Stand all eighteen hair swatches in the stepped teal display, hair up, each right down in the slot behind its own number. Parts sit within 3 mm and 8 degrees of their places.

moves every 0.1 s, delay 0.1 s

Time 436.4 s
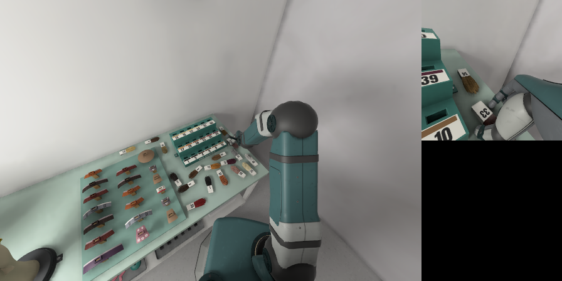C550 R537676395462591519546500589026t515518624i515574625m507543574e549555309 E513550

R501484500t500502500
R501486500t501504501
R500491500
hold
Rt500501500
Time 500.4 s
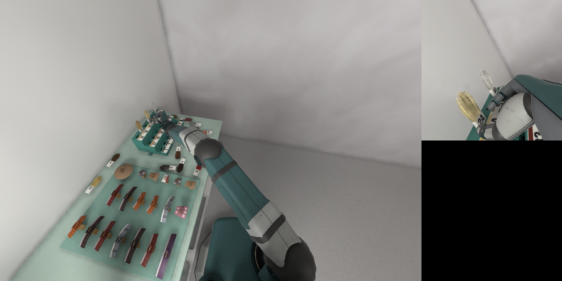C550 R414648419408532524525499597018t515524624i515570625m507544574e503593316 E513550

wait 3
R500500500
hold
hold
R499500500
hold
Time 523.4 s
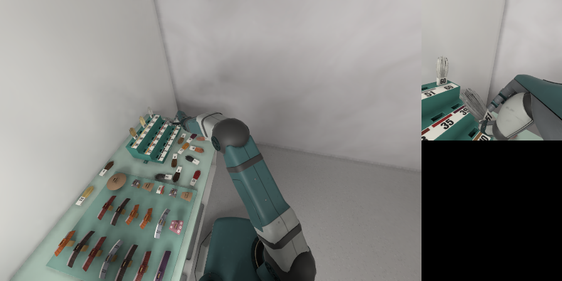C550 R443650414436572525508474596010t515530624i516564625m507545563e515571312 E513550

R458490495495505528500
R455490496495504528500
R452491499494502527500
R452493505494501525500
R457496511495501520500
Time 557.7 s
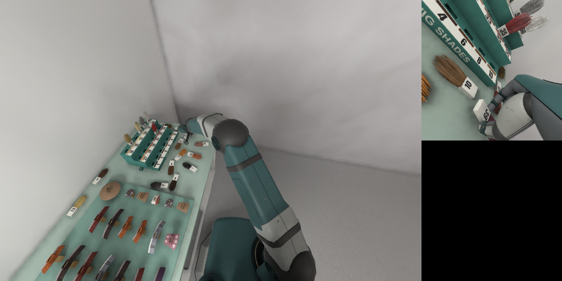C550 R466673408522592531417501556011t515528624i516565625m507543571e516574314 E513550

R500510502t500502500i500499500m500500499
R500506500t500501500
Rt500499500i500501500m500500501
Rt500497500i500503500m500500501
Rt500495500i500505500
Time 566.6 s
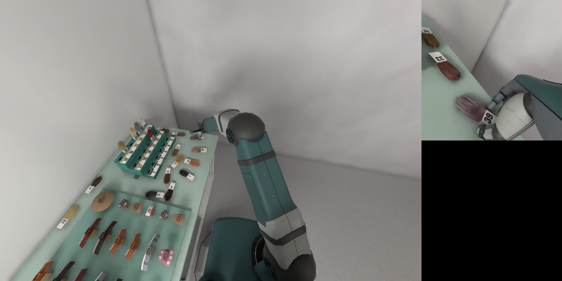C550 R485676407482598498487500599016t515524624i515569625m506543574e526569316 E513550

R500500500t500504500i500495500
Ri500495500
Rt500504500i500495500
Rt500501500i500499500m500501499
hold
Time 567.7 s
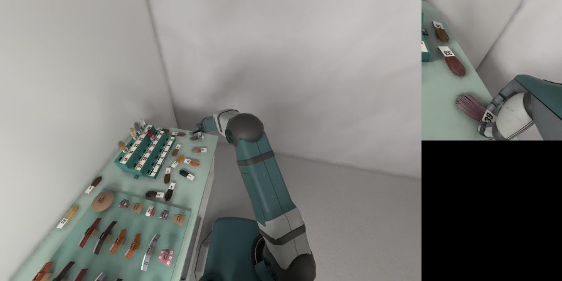C550 R484676407494600498470500596012t515527624i515564625m506544573e525570316 E513550

R497499499506481487500
R497500498506481488500
R498500498507482489500
R499500498507484491500
R499500498506488493500
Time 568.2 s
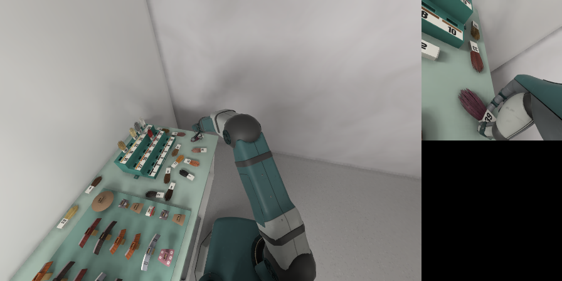C550 R484676407515598512439500580012t515527624i515564625m506544573e524569315 E513550

R499500499503493496500t500501500
Rt500499500i500501500
Rt500496500i500504500
Rt500494500i500506500
Rt500496500i500507500m500500501
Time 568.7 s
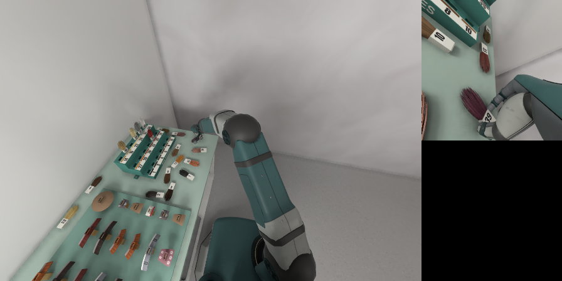C550 R484676406519597517433500574016t515525624i515566625m506544573e523569315 E513550

hold
Rt500499500
hold
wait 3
R501500499
R501500498500501501500t500505500i499496500m500500501
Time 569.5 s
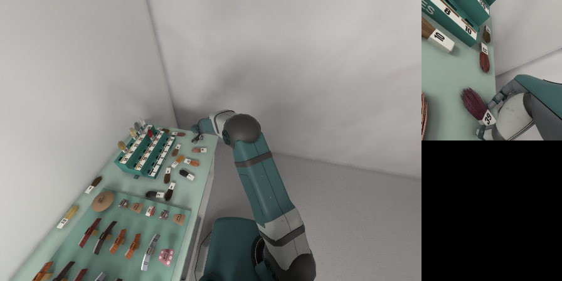C550 R484676406519597517433500574022t515521624i515572625m506544574e524569315 E513550

hold
Rt500505500i500496500
Rt500504500i500495500
Rt500504500
Rt500504500i500495500
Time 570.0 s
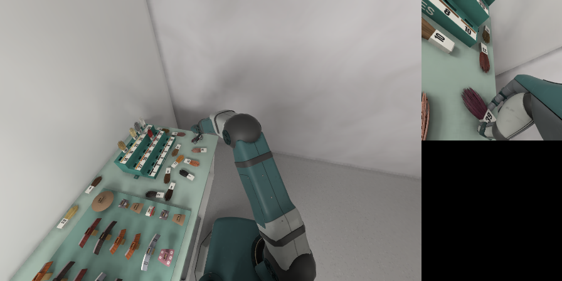C550 R484676406519597517433500575012t515528624i515566625m506544574e524569315 E513550

Rt500504500i500495500
Rt501501499i501498499
Rt501505498i501494498m500500498
Rt501509497i501491497m500500497
R500499500t501510498i501491498m500500497
R500493500m500500497
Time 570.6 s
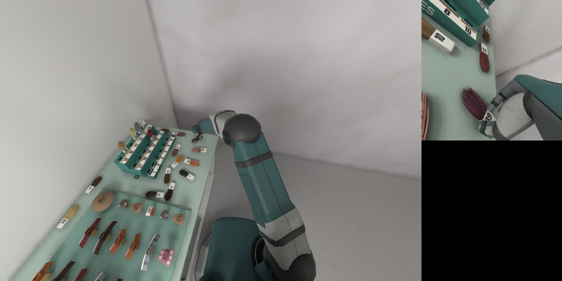C550 R484676406519597517433500575010t515529624i515564625m507544572e524569315 E513550

R499486500m500500497
R495481499500501502500m500500497
R488479497500503505500m500500497
R476481494501508512500
R465484493501513519500m500500497
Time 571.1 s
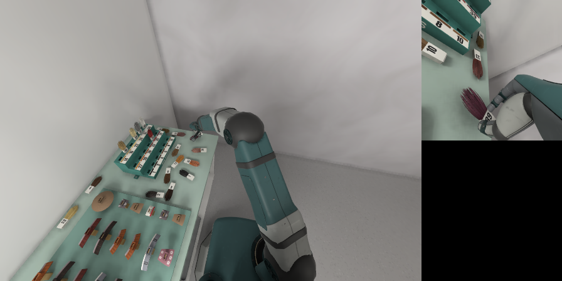C550 R480667405514598517436496577009t515529624i515564625m507544568e523564311 E513550

R464488492500515523500
R467489493500515524500m500500497
R472491493499515524500
R473492493498514525500
R475493494498513525500m500501498
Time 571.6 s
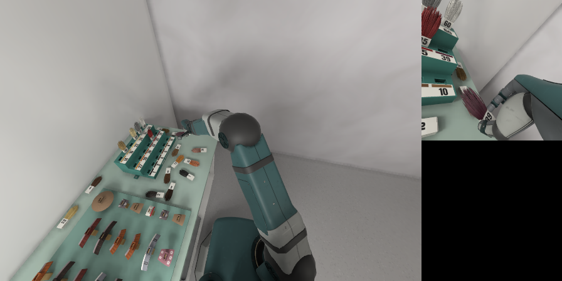C550 R461661402477596518467475591009t515530624i515564625m507544564e519563308 E513550

R475493494498512525500
R476494494497511525500
R476494494496510526500
R475495494495509527500
R474495494495508527500
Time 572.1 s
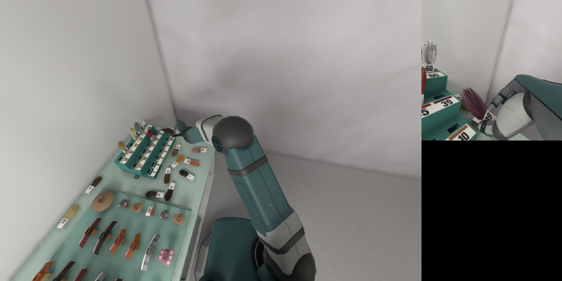C550 R447657399439576522501473596010t515530624i515564625m507545562e514565307 E513550

R473495495495507527500
R472496497494506526500
R469497501493504526500
R468498506493503525500
R469500510494502521500
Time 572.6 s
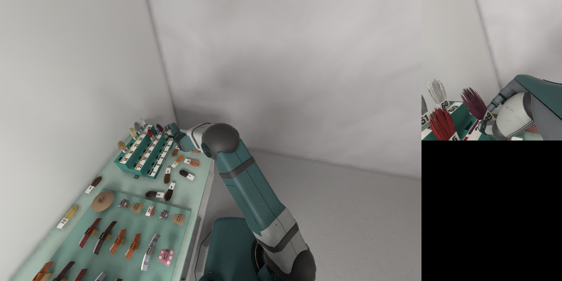C550 R430653398412541523521490597010t515530624i515564625m507545562e507575309 E513550

R473501511496501517500
R484501508498501510500
R495500503
hold
hold
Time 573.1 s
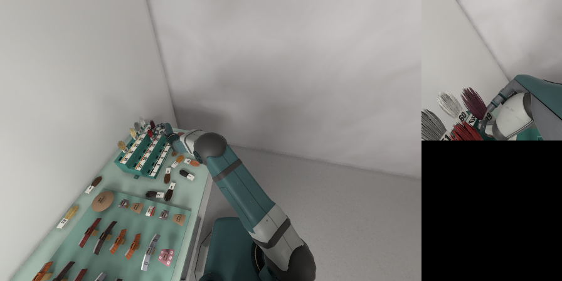C550 R420653402406524523524500597010t515530624i515564625m507545562e503583311 E513550

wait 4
R501500500
hold
hold
hold
R500502500
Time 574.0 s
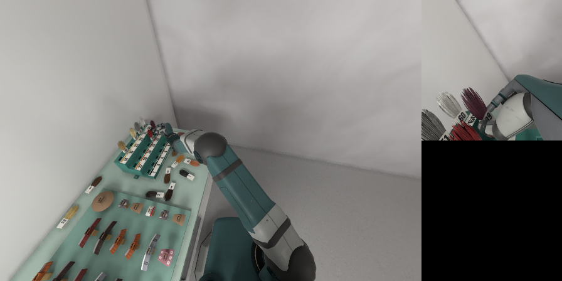C550 R420653402406524523524499597010t515530624i515564625m507545562e503583311 E513550

R499505500499500500500
R499507500
R500507500
R501506500
R500505500
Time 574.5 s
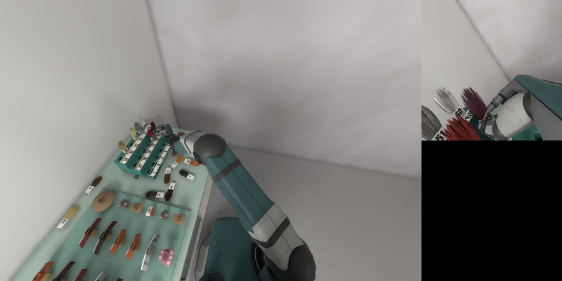C550 R420656402406524523524500597010t515530624i515564625m507545562e502585312 E513550

R500504500
hold
hold
hold
R500502500
R500504500
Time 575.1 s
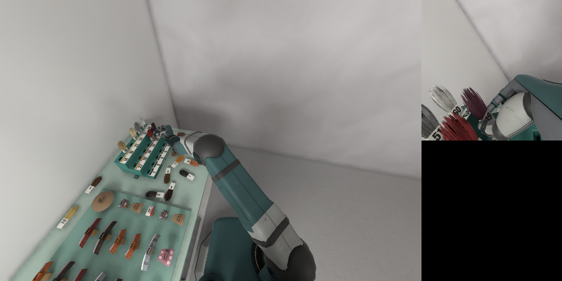C550 R420657402406524523524500597010t515530624i515564625m507545562e502586312 E513550

R500506500
R500505500t500507498i501493498
R500503500t500502499i500498499
Rt500499500i500501500
Rt500497500i500503500
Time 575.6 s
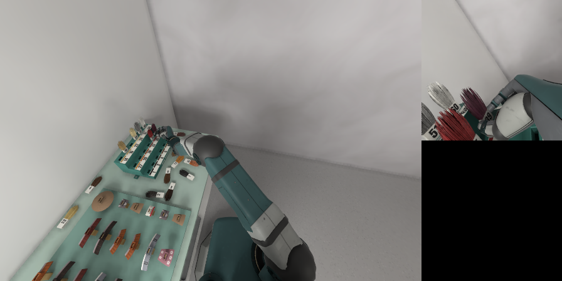C550 R420659402406524523524500597011t515529624i515564625m507545562e502588313 E513550

Rt500496500i500505500
hold
Rm500499504
Rt500499500m500499506
R501499499m500500506
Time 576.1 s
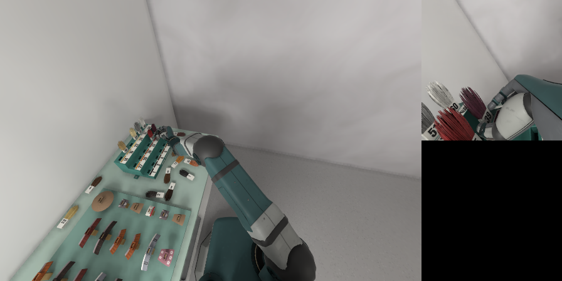C550 R420660402406524523524500597017t515525624i515569625m507544565e502588313 E513550

R507498498m499500506
R514496497500501500500t500499500m500500502
R517494496500502500500m500500502
R516495496m500500502
R509497498
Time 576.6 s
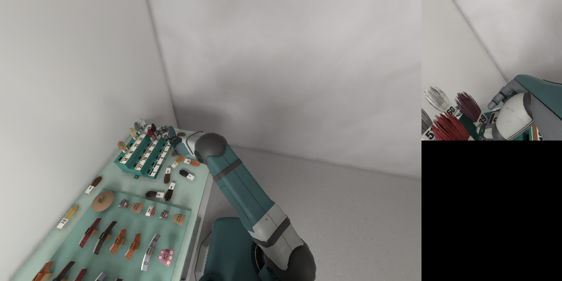C550 R426658401406524525526500597018t515524624i515570625m507544571e504582312 E513550

R503499499m500500502
Rm500500502
hold
hold
hold
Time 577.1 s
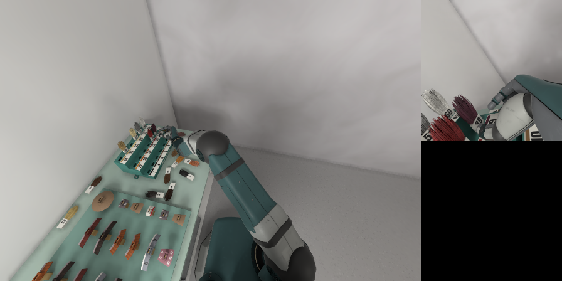C550 R427658400406524525526500597018t515524624i515570625m506544574e505582312 E513550

B506500500
B520500500
B535500500
B545500500
B546500500
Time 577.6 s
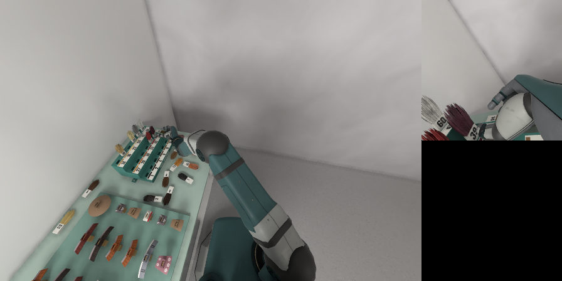C550 R427658400406524525526500596018t515524624i515570625m506544574e505582315 E513550

B538500500
B523500500
hold
hold
hold
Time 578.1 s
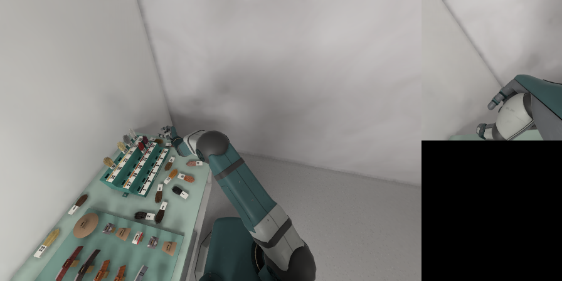C550 R427658400406524525526500597018t515524624i515570625m506544574e505582312 E513550

hold
hold
hold
R504501492502498493500t500499500i500501500
R507502485505496486500
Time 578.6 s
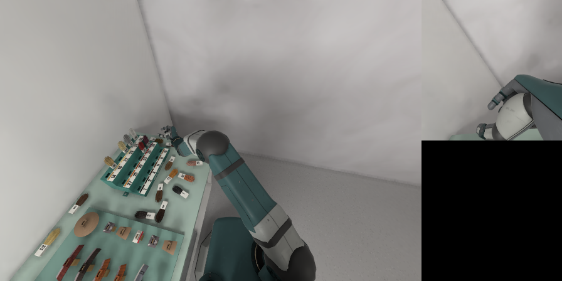C550 R428658400407526525526500597018t515524624i515570625m506544574e505580312 E513550

R508501482507495481500
R508502482508493477500
R507502481509492475500
R506502482509490475500
R505502483509490475500
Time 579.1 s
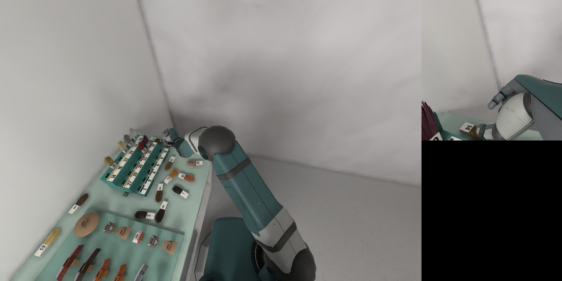C550 R432660390421557521509478597019t515523624i515571625m506544574e508570307 E513550

R504502483509489475500
R504501484509488475500
R504502485508487475500
R503502485508486476500
R503503484508485476500
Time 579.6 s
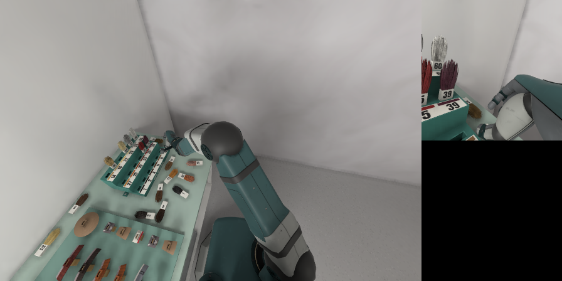C550 R436663381450585518474466590019t515523624i515571625m506544574e510563301 E513550

R504503484508484477500
R504503485508484478500
R503503484508483478500
R504504483507482478500
R505504483507482479500
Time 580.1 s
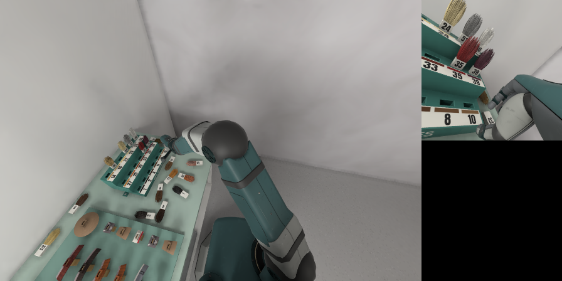C550 R440665373483596521435473571019t515523624i515571625m506544574e510559297 E513550

R505505482507481480500
R506506481507481481500
R507505480506481483500
R507505481505483485500
R506505483504486488500
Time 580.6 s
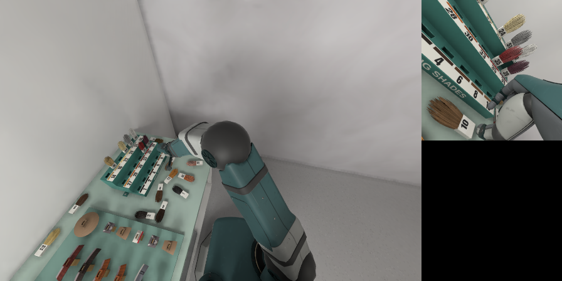C550 R444668363508594533409494541019t515523624i515571625m506544574e510556293 E513550

R504503489502492494500
hold
hold
hold
hold
R500504500
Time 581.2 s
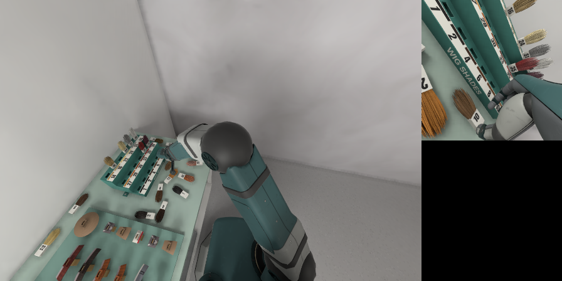C550 R446669360512592536405500532019t515523624i515571625m506544574e510555292 E513550

R499509500
R499511499
R500511499
R500511499
R500510500
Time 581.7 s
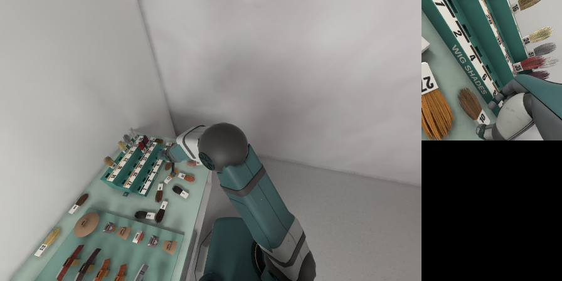C550 R445674360512592536405500532019t515523624i515571625m506544574e508558294 E513550

R500506500
hold
hold
Rt500504500i500497500
hold
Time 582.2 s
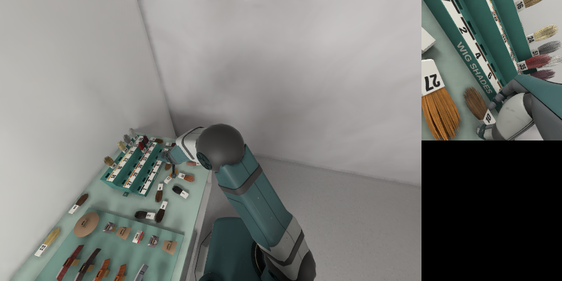C550 R445676359512592536405500532017t515524624i515569625m506544574e508559294 E513550

Ri500497500
Rt500503500i500496500
Rt500503500
Rt500503500i500496500
Rt500499500i500499500
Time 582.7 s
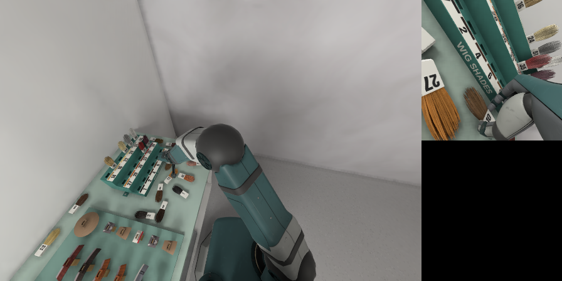C550 R445676360512592536405500532011t515528624i515565625m506544574e508559294 E513550

Rt501503499i501496499
Rt501507498i501492498m500500497
Rt501510498i502491497
R500499500m500500497
R500493500t500506499i501494499m500500497
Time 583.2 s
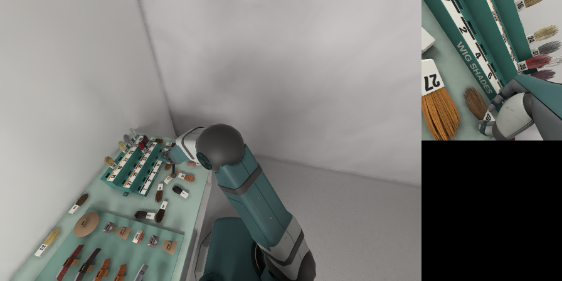C550 R445676360512592536405500532010t515529624i516563625m507544571e508559294 E513550

R500486500t500503500i500497500m500500497
R500482500m500500497
R500483500m500500497
R500490500t500506499i500495499
hold
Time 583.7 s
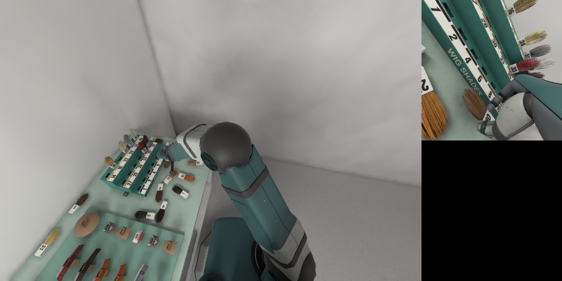C550 R445669359512592536405500532011t515528624i516564626m507544566e510555292 E513550

hold
hold
B495500500
B483500500
R500499499 B470500500
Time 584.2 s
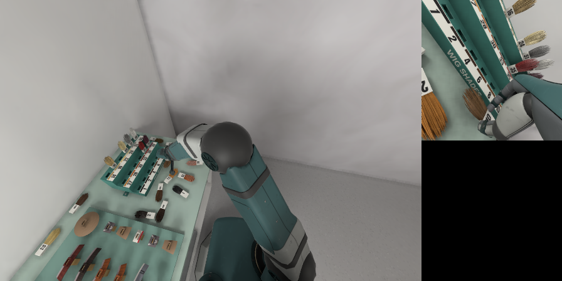C550 R445669359512593536405500532010t515529624i515564626m507544566e510555291 E513550

B463500500
B466500500
B479500500
hold
hold
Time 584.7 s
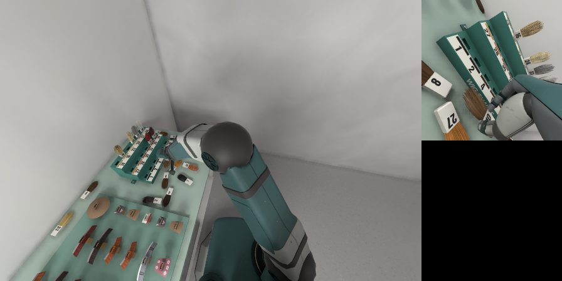C550 R445668360512592536405500532010t515529624i515564626m507544566e511555292 E513550

hold
hold
hold
hold
R498496505498505504500
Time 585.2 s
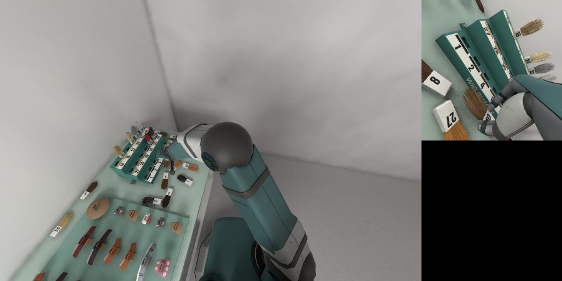C550 R445668360512592536405500532010t515529624i515564626m507544566e510555291 E513550

R497493510496511509500
R497492513495515513500
R497492514494517515500
R497493514493518516500
R497494514493519518500
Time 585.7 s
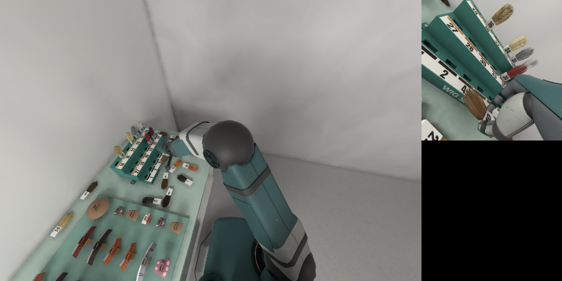C550 R443665366498597525419484557010t515529624i515564626m507544566e511555293 E513550

R497494514493519519500
R498495513492518519500t501505499i501493499m500500501
R498496513492517519500i501494499
R499498513492517520500i501494498
R499499512492517521500t501507498i501493497m500500499
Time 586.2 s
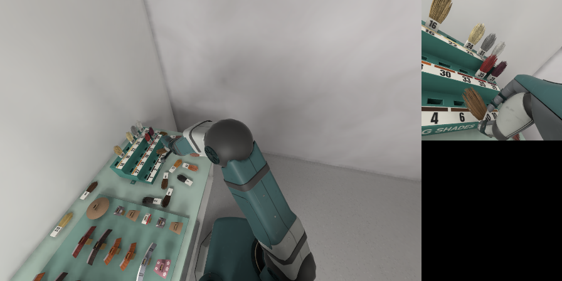C550 R440662373470594516452471583010t515529625i515564626m507544567e512557297 E513550

R499499512492516521500t500506498i500494498
R499500512492515521500t500505499i500495499
R499501512492514522500
R498501512491514522500t501507499i501493499
R498502512491513522500t501506499i501494499
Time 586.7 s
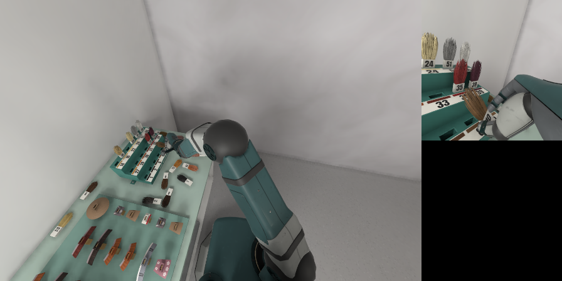C550 R438662379439578515490474596010t515529624i515564626m507544566e511562301 E513550

R498503513491512523500
R497504514491512523500i501493498
R496503514491511523500t500507498i501492498
R496503515492509521500t500508498i501491498m500501499
R496502515493508518500t500510497i501491497m500501498
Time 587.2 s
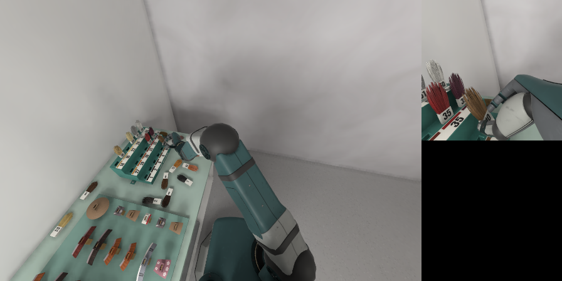C550 R435662386415549519518492598010t515529624i515563626m507544565e508571307 E513550

R497502513494506515500t500506498i501494498
R499501508497504509500t501505499i501495499m500500501
R500501503499501503500i501495499
Rm500499502
hold
